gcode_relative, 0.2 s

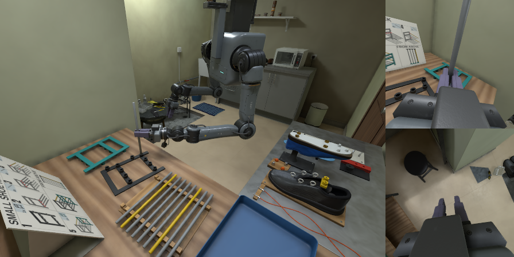R 352 -207 45, 30 0 -96, 21 -98 6, 24. L 597 174 158, 96 -29 0, -29 -96 0, 10. Base. Camera 585 985 644, -29 -81 -51, -95 32 3

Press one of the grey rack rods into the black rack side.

T2 G91 G1 X-1.5 Y-0.3 Z-13.0 A0.0 B0.0 C0.0 S0.0
